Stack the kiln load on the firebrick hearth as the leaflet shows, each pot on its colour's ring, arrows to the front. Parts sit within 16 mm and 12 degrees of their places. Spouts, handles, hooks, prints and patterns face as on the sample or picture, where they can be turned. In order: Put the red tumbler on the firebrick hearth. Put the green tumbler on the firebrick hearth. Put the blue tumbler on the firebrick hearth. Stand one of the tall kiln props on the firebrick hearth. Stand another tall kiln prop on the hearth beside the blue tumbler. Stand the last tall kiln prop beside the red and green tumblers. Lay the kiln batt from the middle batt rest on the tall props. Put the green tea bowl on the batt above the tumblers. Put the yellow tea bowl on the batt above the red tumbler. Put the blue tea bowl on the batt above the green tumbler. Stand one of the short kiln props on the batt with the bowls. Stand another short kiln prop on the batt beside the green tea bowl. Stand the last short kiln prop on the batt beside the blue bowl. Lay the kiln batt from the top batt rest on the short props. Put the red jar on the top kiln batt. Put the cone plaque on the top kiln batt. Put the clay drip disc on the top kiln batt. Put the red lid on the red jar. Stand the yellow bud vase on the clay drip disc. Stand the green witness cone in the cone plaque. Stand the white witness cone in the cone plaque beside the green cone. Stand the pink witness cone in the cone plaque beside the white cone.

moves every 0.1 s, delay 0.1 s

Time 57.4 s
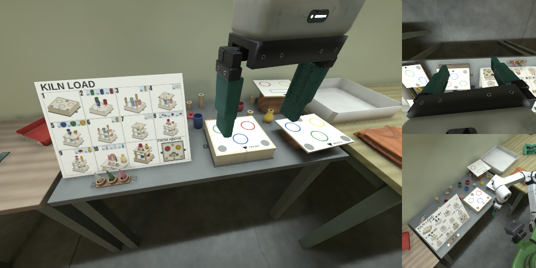C541 R523534292500600500405500468094e603495290

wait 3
Re501498501
hold
Re501496502
Re501495502
Re501494502
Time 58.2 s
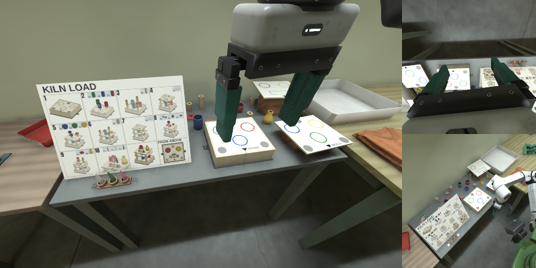C541 R523538292500600500405500468094e603497291

R500501500e502495502
Re502493502
Re502492503
Re501491503
Re501491503
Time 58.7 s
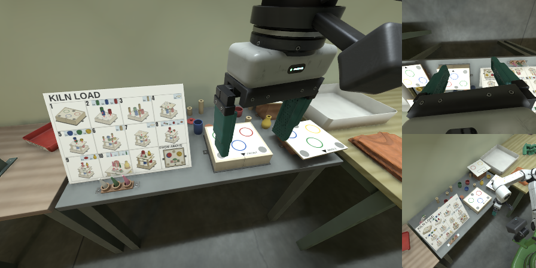C541 R523546292500600500405500468094e604501292

Re501491503
Re501491503
Re501491503
Re501491504
Re501490504
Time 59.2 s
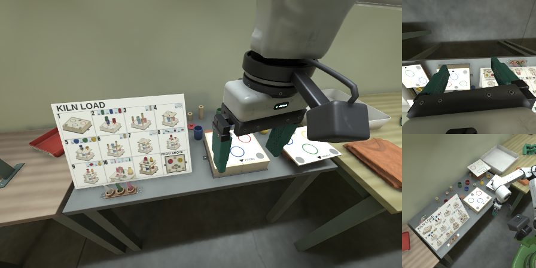C541 R523556292500600500405500468094e605506294

Re501489504
Re501489503
Re500490503
R500500499e500491503
Re500491503
